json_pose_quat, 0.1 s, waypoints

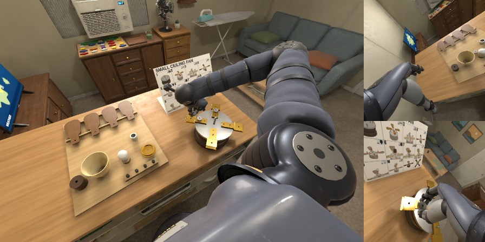R 440 -404 198, 0 0 -100, 23 -97 0, 19, tips 15 29 124, 24 64 126, 6 62 124, -10 43 56, -22 42 51. L 380 331 432, 0 0 -100, -100 0 0, 96, tips 15 12 123, 21 -106 124, 4 -106 125, -13 -107 122, -28 -104 102. Base. Head -40 50. Camera 109 -49 714, 49 -41 -77, -64 -77 0
{"right": {"position": [0.440, -0.404, 0.198], "rotation": [0.001, -0.993, -0.116, -0.001], "gripper": 0.019, "thumb": [0.015, 0.029, 0.124], "index": [0.024, 0.064, 0.126], "middle": [0.006, 0.062, 0.124], "ring": [-0.010, 0.043, 0.056], "little": [-0.022, 0.042, 0.051]}, "left": {"position": [0.380, 0.331, 0.432], "rotation": [0.001, 0.707, -0.707, 0.000], "gripper": 0.096, "thumb": [0.015, 0.012, 0.123], "index": [0.021, -0.106, 0.124], "middle": [0.004, -0.106, 0.125], "ring": [-0.013, -0.107, 0.122], "little": [-0.028, -0.104, 0.102]}, "base": [0.000, 0.000, 0.000], "head": [-0.695, 0.880]}

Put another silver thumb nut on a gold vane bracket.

{"right": {"position": [0.422, -0.433, 0.201], "rotation": [0.000, -0.990, -0.141, -0.004], "gripper": 0.004, "thumb": [0.017, 0.049, 0.118], "index": [0.022, 0.051, 0.122], "middle": [0.006, 0.056, 0.122], "ring": [-0.010, 0.043, 0.055], "little": [-0.021, 0.041, 0.052]}, "left": {"rotation": [0.000, 0.707, -0.707, 0.000]}, "head": [-0.681, 0.873]}
